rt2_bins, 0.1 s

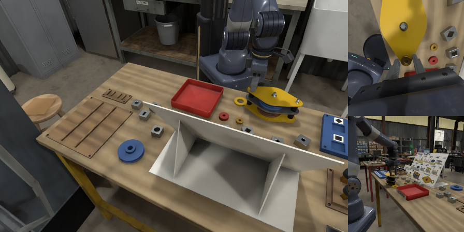R 406 -140 102, 1 -1 -100, 75 -67 1, 36. Camera 916 -630 607, -67 22 -70, 36 93 -6

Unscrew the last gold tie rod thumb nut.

0 128 128 128 127 129 82 171
